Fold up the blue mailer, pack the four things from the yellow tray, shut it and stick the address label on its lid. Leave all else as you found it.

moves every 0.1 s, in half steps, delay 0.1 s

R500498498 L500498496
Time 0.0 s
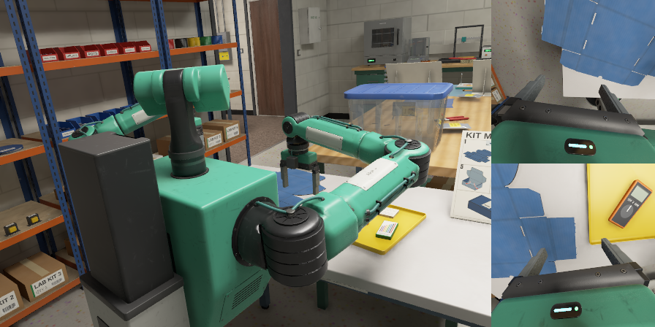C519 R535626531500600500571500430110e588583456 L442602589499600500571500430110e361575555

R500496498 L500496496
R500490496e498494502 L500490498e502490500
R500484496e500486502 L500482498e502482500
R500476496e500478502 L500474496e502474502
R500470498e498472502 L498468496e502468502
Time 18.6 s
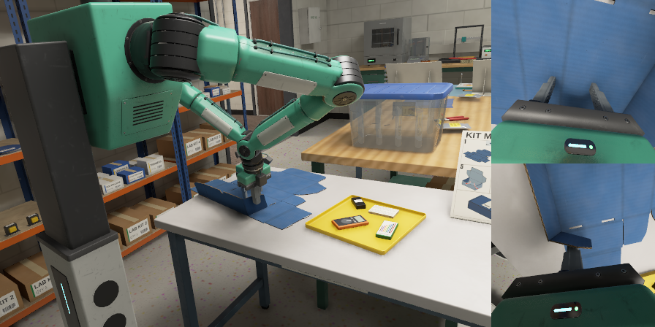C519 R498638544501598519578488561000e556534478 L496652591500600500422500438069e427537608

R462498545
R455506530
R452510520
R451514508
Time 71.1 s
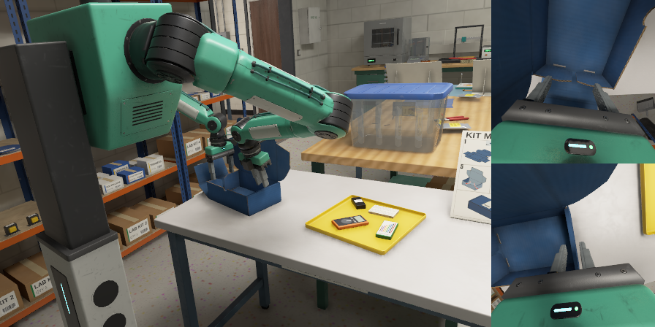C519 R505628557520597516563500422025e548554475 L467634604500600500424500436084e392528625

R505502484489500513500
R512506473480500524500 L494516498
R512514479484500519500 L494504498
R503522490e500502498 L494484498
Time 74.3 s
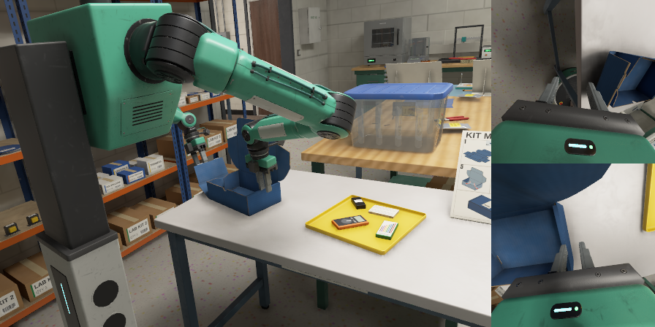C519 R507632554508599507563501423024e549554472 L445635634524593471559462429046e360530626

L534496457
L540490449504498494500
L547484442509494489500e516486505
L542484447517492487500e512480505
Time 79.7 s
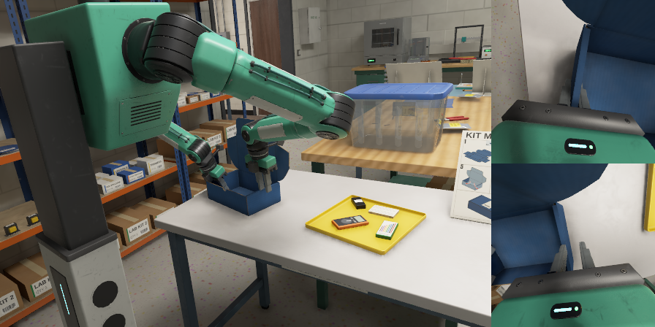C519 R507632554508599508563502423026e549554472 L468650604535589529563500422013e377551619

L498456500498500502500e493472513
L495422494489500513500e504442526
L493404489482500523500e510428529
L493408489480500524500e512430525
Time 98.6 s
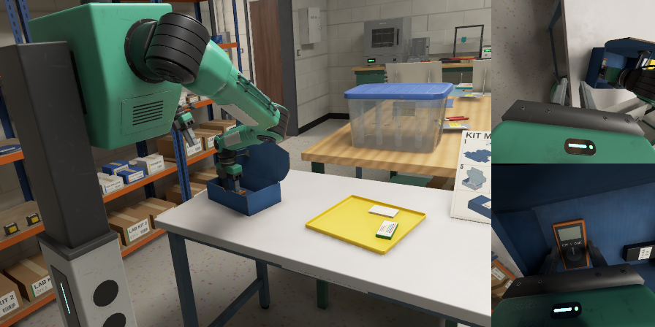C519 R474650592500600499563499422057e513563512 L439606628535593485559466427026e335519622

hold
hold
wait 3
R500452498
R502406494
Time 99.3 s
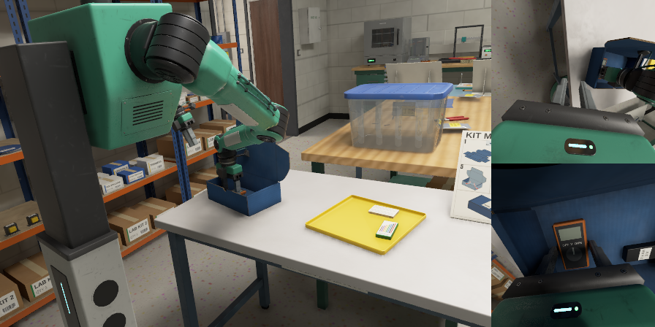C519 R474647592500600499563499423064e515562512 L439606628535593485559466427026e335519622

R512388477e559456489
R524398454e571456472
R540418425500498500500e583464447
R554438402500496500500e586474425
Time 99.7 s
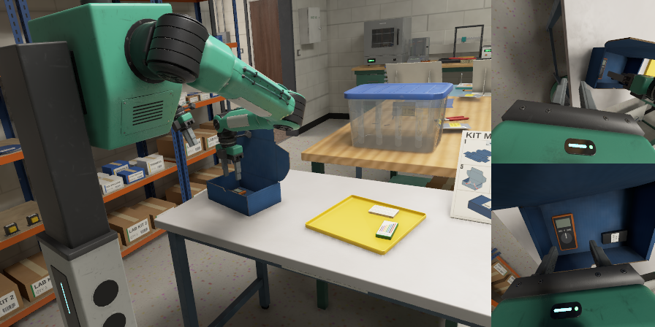C519 R479626583500600500564500423064e530553506 L439606628535593485559466427026e335519622

R561448391498496502500e583476413
R563450391498496502500e578472408
R567460393498494500500e570470403
R573468392498492500500e565470395
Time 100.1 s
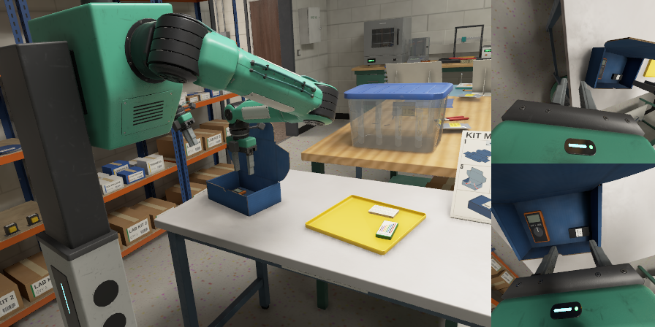C519 R493616561500600500567500426064e547548485 L439606628535593485559466427026e335519621

R579478396498492500500e557470388
R585490399500492500500e548470386
R592502401500490500500e538470383
R594512405498490502500e527472386
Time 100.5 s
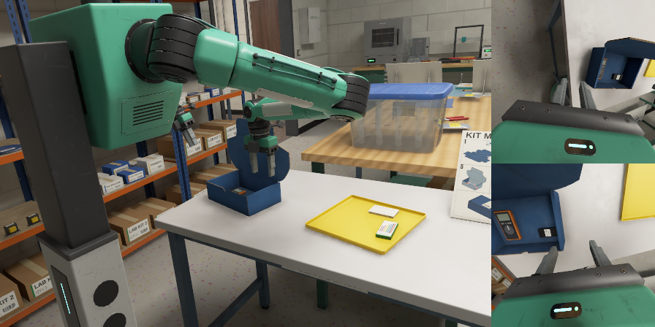C519 R511614540500600500572500430064e558541460 L439606628535593485559466427026e335519621

R596520412498490502500e519472393
R599524416500490500500e513470397
R601524418500490500500
R603522422498490500500
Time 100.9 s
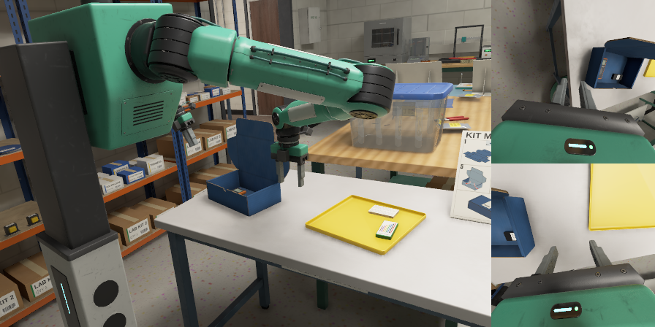C519 R530618524500600500576500435064e561536443 L439606628535593485559466427026e335519621

R606518428500492498500
R612514433500492498500
R613510439500494500500
R619506446500494500500e497476464
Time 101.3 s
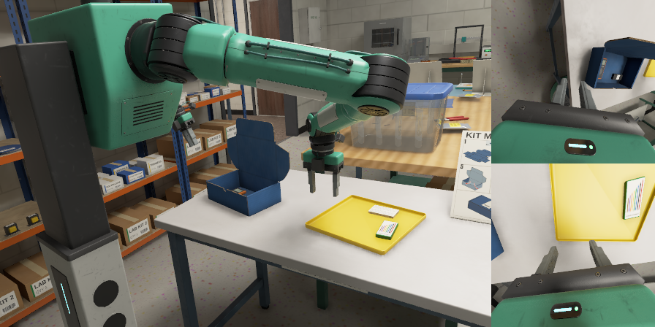C519 R553622509500600500580500440064e560531425 L439606628535593485559466427026e335519622

R620502452e498478474
R620498456500496498500e499486486
R622498456500496498500e500492494
R616496459
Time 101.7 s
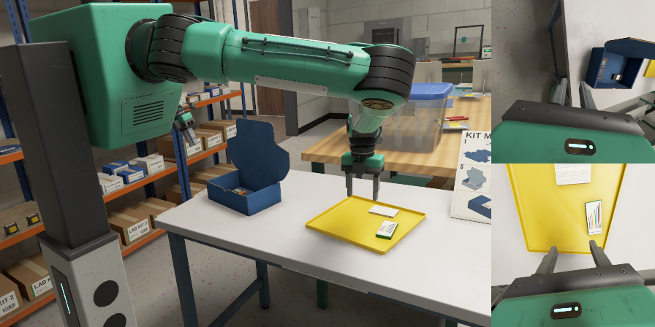C519 R580623499500600500582500443064e559527418 L439606628535593485559466427026e335519622

R570498474
R523498490
hold
R496496500
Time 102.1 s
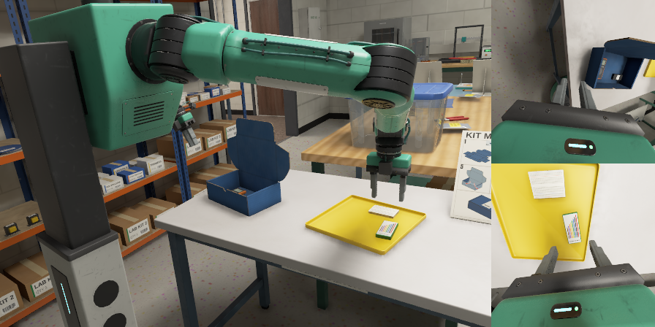C519 R592623495500600500583500444064e559526417 L440606628535593485559466427026e335519621

R498504500498498500496
R502532500500500500500
R504564502500502500500
R504578504
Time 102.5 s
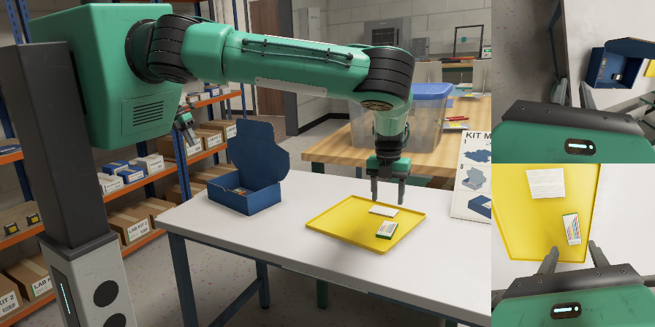C519 R593628495500600500583500444060e559527419 L439606628535593485559466427026e335519622

R504578504
R502574500
R500566498500502498500e495532534
R498546498
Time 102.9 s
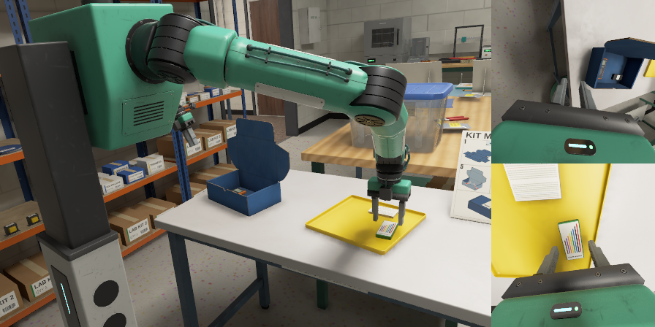C519 R594646496499600499582500443060e559538427 L440606628535593485559466427026e335519621

R498526498
R498510498
hold
hold
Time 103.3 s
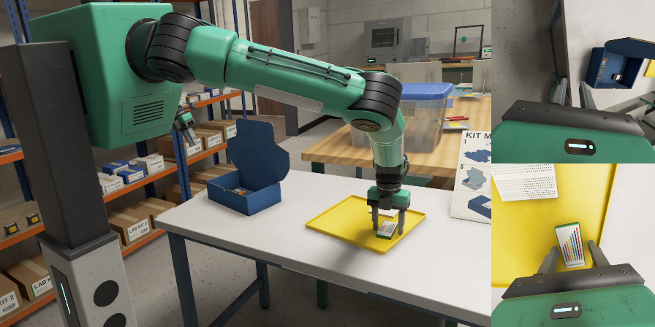C519 R594650496500600499582500442060e558539429 L439606628535593485559466427026e335519621

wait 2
R498498500500500500460
R498498498500500500460
R500498498500500500460
R500498498500500500490
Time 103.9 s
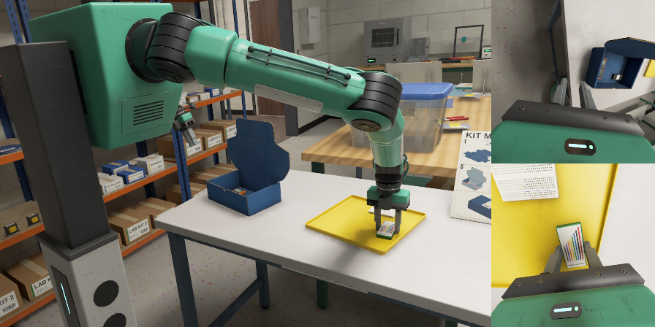C519 R593650496500600499582500442043e558539429 L439606628535593485559466427026e335519622

R498498500500500500490
R498498500500500500490
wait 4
R496456500
R486418503
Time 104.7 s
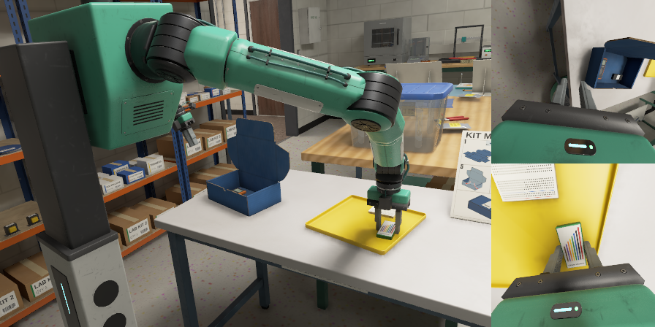C519 R594650496500600499582500442043e558539429 L439606628535593485559466427026e335519621

R451418510
R410448521500504500500
R387476529e502490496
R377490532500504502500e502502506
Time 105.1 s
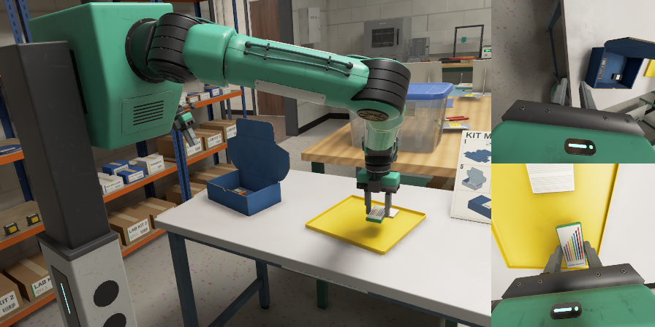C519 R584636498501600499581499442043e559532422 L439606628535593485559466427026e335519621

R376492538500506502500e501512516
R376486542500508502500e502514526
R379476550502508500500e505512539
R387468553500508500500
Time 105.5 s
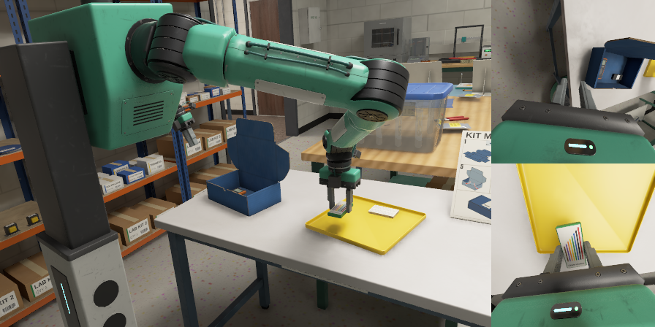C519 R558634507500600499579499438043e559534424 L440606628535593485559466427026e335519622

R393458561500508502500
R396452566500510502500
R402450568500510500500
R404450572500510500500e501514586
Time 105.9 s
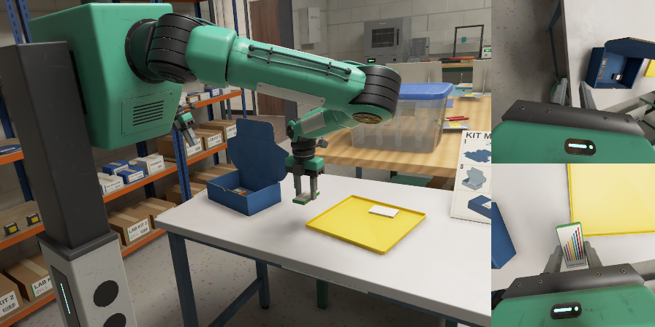C519 R532624521500600499573499432043e560538440 L439606628535593485559466427026e335519622

R405454576500510500500e496514598
R407462583500510500500e487518609
R413478587500510500500e477526612
R420492590502508500500e467528614
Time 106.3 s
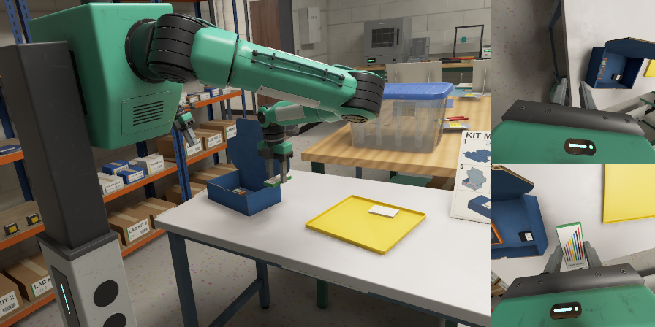C519 R514616536500600499569499428043e559541456 L439606628535593485559466427026e335519622

R426508592502506500500e459528611
R432520595502504500500
R438532595502504500500
R444540594
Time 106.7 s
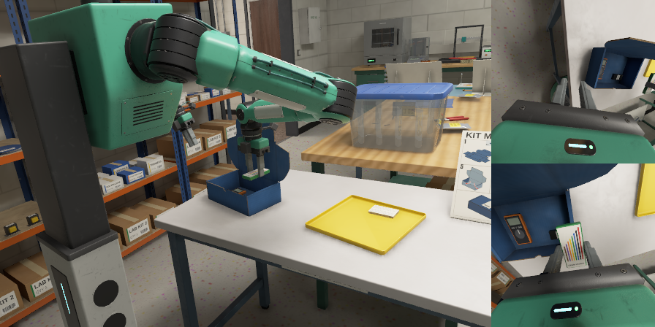C519 R498617556500600499565499424043e550547480 L439606628535593485559466427026e335519622

R446544594502502500500e430528591
R451542588502502500500e431520585
R469526554
R491508515
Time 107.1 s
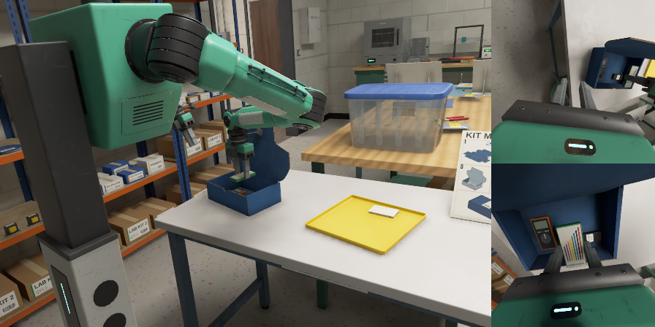C519 R486626577500600499563499423043e536553500 L439606628535593485559466427026e335519621

hold
R504498494
R502502498
R504516500
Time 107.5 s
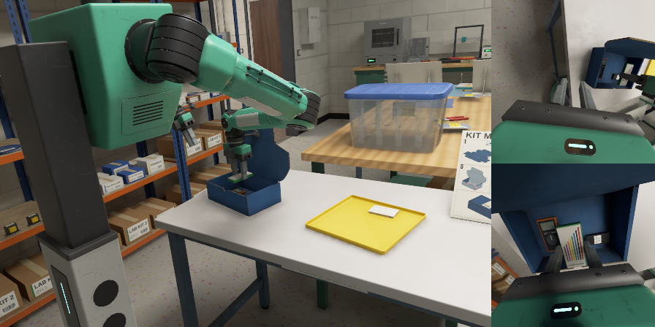C519 R485628579500600500563500423043e534554501 L439606628535593485559466427026e335519622

R506534500
R504552498
R502564496
R502570496502502500500
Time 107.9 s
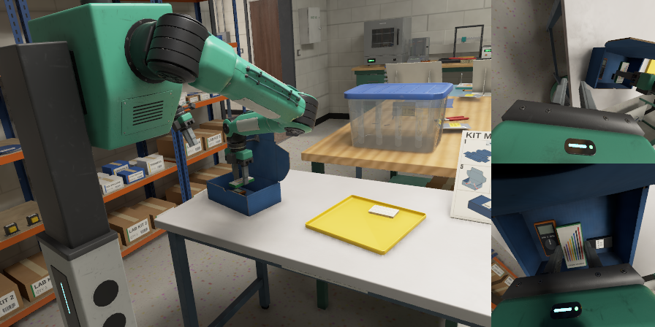C519 R486634580500600499563500423043e532557501 L439606628535593485559466427026e335519621

R502566496
R500550496e479516506
R500528498e487506507
R500510498
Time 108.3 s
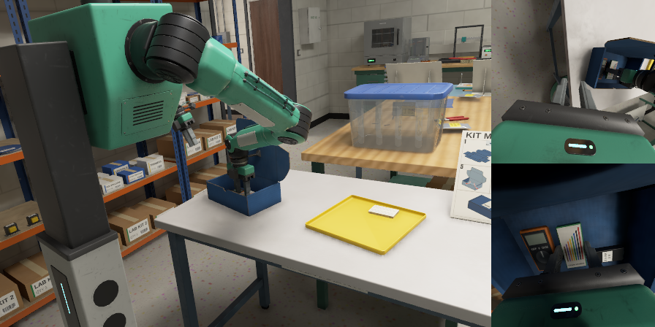C519 R486649579500600500563500422043e527563501 L439606628535593485559466427026e335519622

hold
R500500496
hold
R500500498500500498510
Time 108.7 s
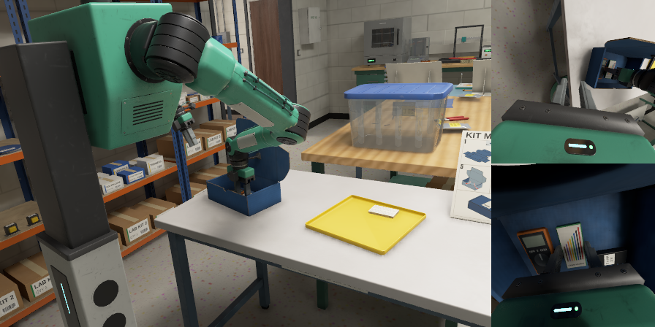C519 R486650579500600500563500422043e527563501 L439606628535593485559466427026e335519622

R500500498500500498509
hold
hold
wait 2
R500448498
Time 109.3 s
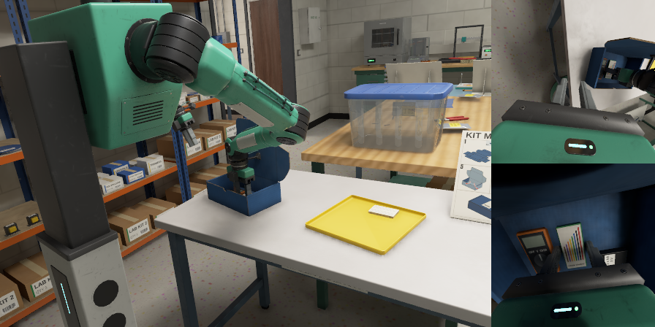C519 R486650579500600500563500422052e526563501 L439606628535593485559466427026e335519622

R502400494
R518386477e554450482
R536398455500498502500e563450465
R558412431e573454438
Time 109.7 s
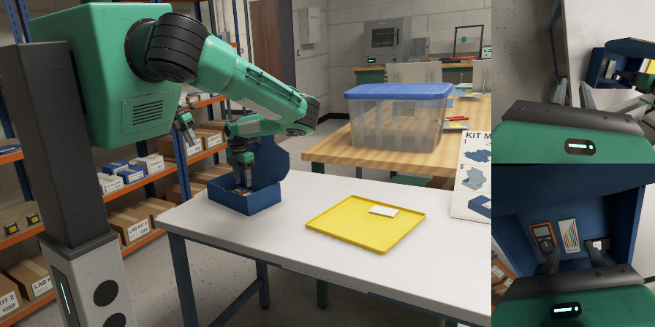C519 R489629575500600501563500422052e537554496 L439606628535593485559466427026e335519622

R574430412498496500500e575458416
R584444405498496500500e570460405
R590450405e565458397
R598464408500496502500e555458392
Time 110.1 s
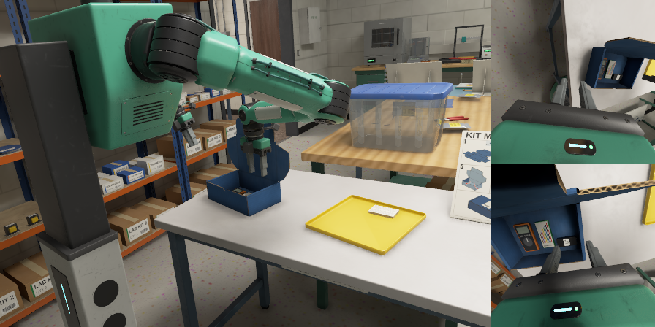C519 R504618559500600500565500424052e549547482 L439606628535593485559466427026e335519622

R605478414500494500500
R611496421498494500500
R614508427498492500500
R620520436498492500500
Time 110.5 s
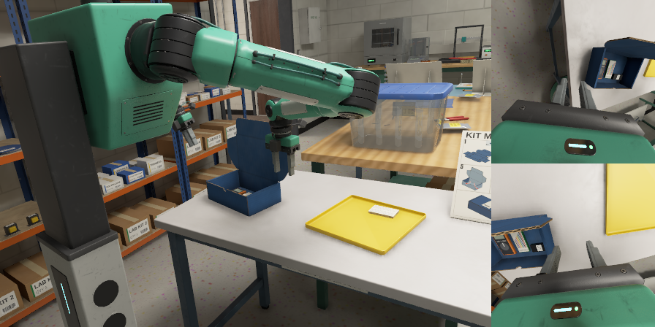C519 R527615542500600500568500427052e559539459 L439606628535593485559466427026e335519621

R621526442500492500500e510480433
R625528448500492500500e506482448
R624524456500494500500e503488462
R629520465500494500500e502490478
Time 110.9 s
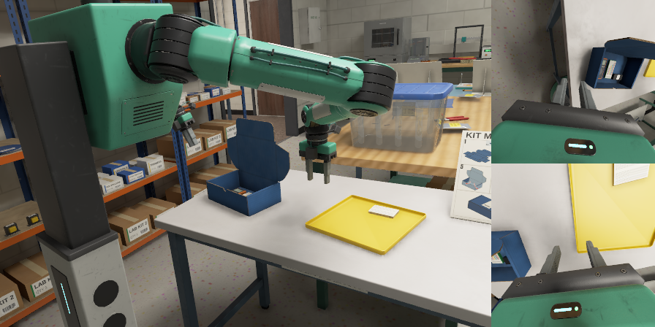C519 R554620531500600500572500431052e561535443 L439606628535593485559466427026e335519621

R631512475500496498500
R634506483500496498500
R633502491
R633498495500498498500
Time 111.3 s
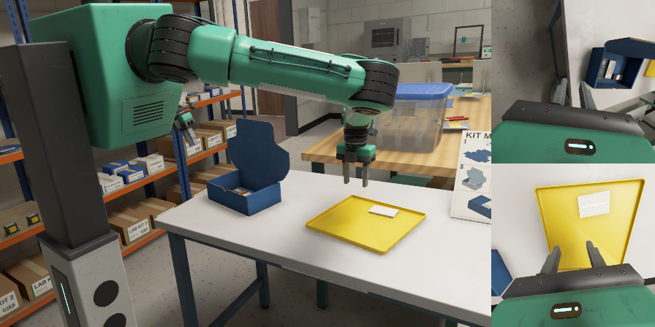C519 R582623526499600500575501434052e561534440 L439606628535593485559466427026e335519622

R627496498500498498500
R576498498
R524496500
R500496500
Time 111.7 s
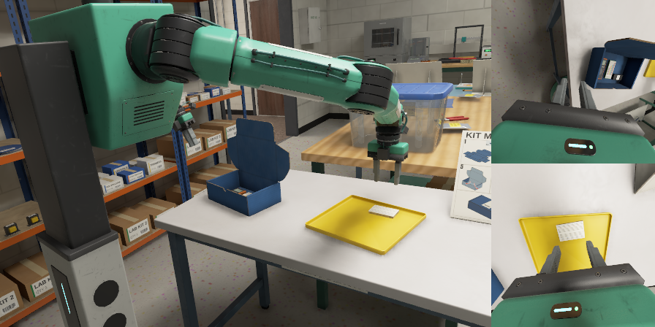C519 R603624526499600500575501434052e561535448 L440606628535593485559466427026e335519621

hold
R498500500500494498515
R500510498500466498500
R500520496500436500500e499506516
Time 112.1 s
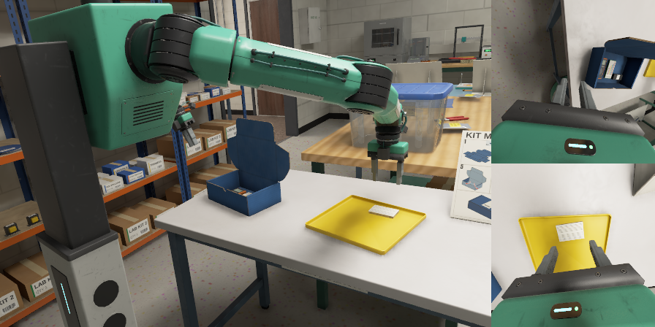C519 R603624526500600500582500443067e561536448 L439606628535593485559466427026e335519621

R500524496500422500500e497508516
R500524496500418500500e497508518
R499526492498418500500
R500524494500418500500
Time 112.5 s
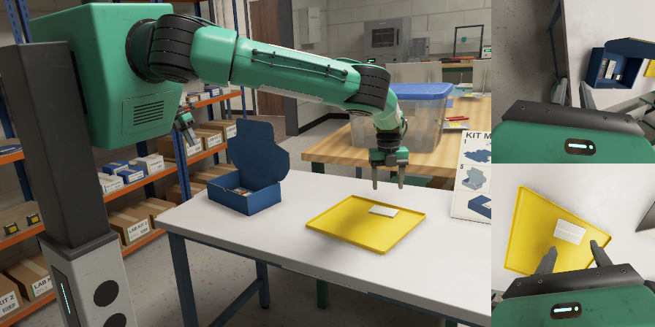C519 R604629525500600500600500491067e561536450 L439606628535593485559466427026e335519621

R500524494500418500500
R500526494500418498500
R500530494500418498500
R500538494500424500500
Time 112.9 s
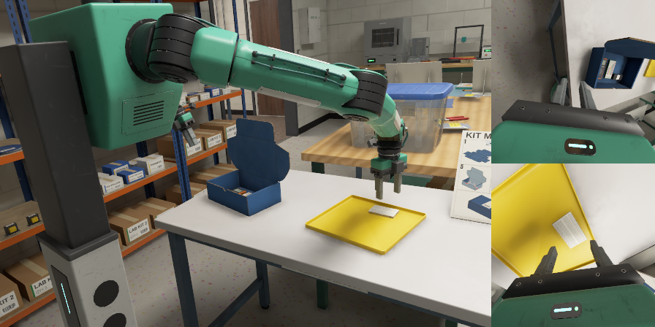C519 R604635524500600500586500550067e560539451 L439606628535593485559466427026e335519621

R500556496498450500500e485528537
R500570498500478498500e482536547
R498556498500494498500
R498528496
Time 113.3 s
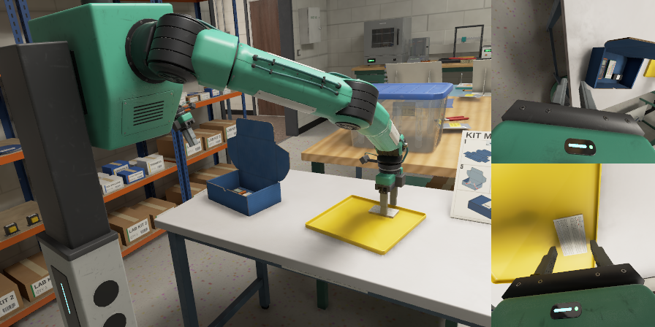C519 R604649524500600500567500574067e556547458 L439606628535593485559466427026e335519621

R498508498
R498500496500500500500
hold
hold
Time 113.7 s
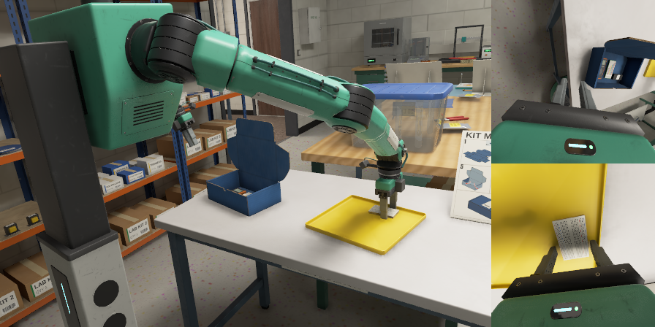C519 R604651523500600500567500574067e556547459 L439606628535593485559466427026e335519621

R498498500500500500460
R498498500500500500460
R498498498500500500460
R498498498500500500490
R498498498500500500490
R498498498500500500490
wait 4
R496456498
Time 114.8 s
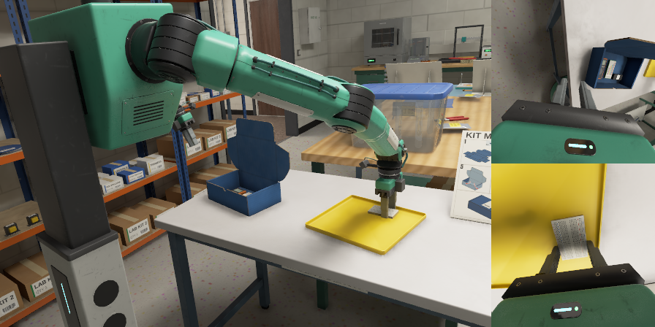C519 R604651524500600500567500574054e556548459 L439606628535593485559466427026e335519621

R490414495500502500500
R465400483502508500500
R432412470502516500500
R409422462500522502500e513450413
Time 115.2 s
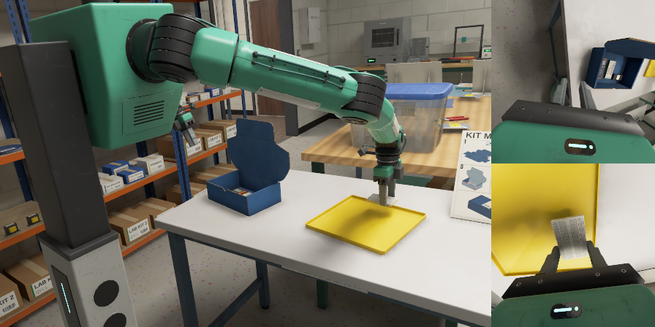C519 R601637522501600500569500573054e560540449 L440606628535593485559466427026e335519621

R395432459500524502500e507456420
R389438459500526502500e500464426
R385442462500530504500e497470438
R382446472500538504500
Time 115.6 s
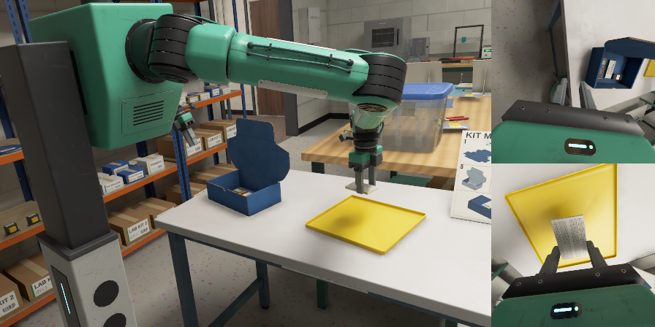C519 R581622514501600500580499560054e561530429 L439606628535593485559466427026e335519621

R377450482500548502500
R374460498500558502500
R373472512500568502500
R373484530500578502500
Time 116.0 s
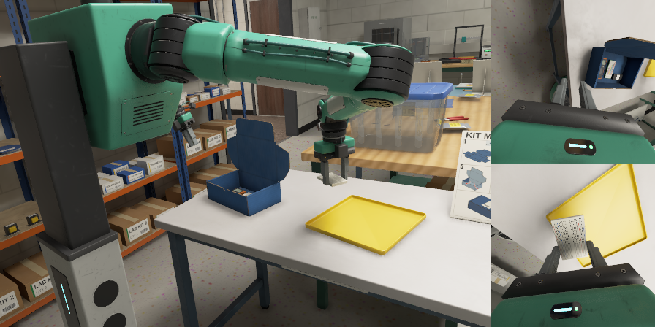C519 R555612510501600500596499529054e560527421 L439606628535593485559466427026e335519622

R380492544500582502500e505534565
R385504561500582500500
R394512574500576500500
R405520582502562502500
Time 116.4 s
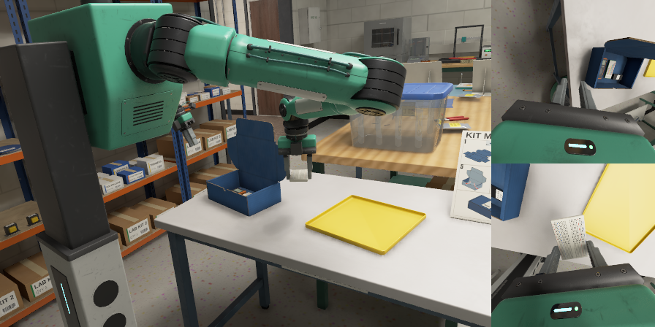C519 R530610519501600500596499471054e561534434 L439606628535593485559466427026e335519622

R420524590502550500500
R434530595502540500500e471550612
R446534600502532500500e465544613
R456538601502522500500e459540605
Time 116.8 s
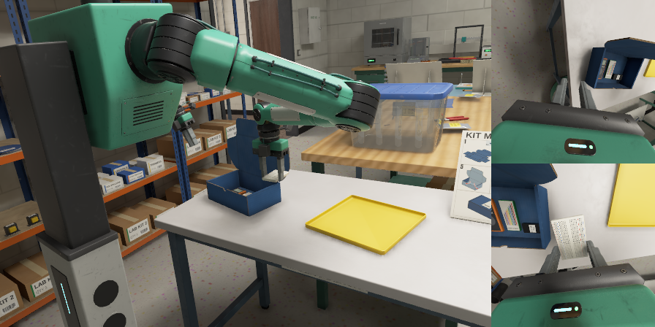C519 R512616539500600500577500436054e556547457 L439606628535593485559466427026e335519622

R459540603502518500500e451538602
R461540605502518500500e443534602
R464536597502516498500e444528592
R477520558502510498500e463516557
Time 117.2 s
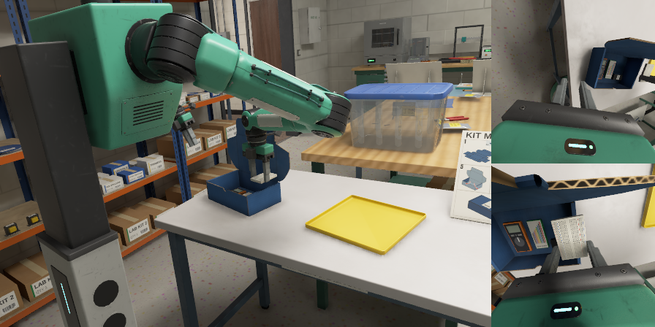C519 R501626564499600499565500424054e543556484 L439606628535593485559466427026e335519621

R495506518
hold
R502498494
hold
